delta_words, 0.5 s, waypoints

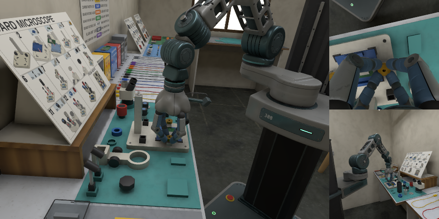R 43 387 612, 0 100 0, -84 0 -54, 18, tips 0 -19 156, 19 0 156, 0 18 157, -18 0 157. Base. Camera 1215, 3 43 90, 100 -7 0

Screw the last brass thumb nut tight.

R up 1 cw 62 close 15t500527482i459500468m500458466r541500467
